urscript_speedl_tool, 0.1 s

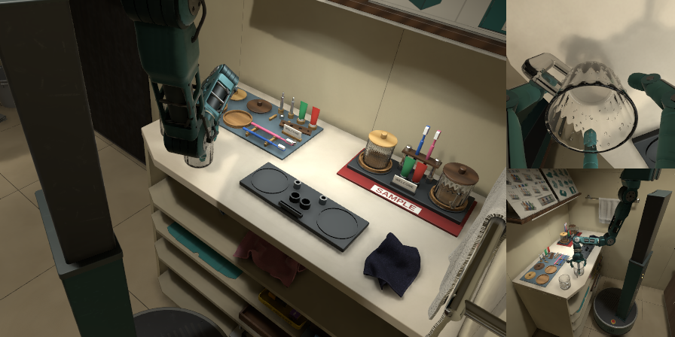R -106 761 1027, 0 100 0, 97 0 -22, 102, tips 0 -57 153, 52 30 153, -52 30 152. Base. Camera 821, 5 63 77, 100 -8 0

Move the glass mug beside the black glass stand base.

speedl(in_tool([0.000, 0.000, 0.000, 0.00, 0.00, 0.00]), a=5)
rq_move(90)
set_thumb([0.000, -0.018, -0.003])
set_index([-0.023, -0.013, 0.000])
set_middle([0.026, -0.015, 0.000])
set_base([0.000, 0.000, 0.00])
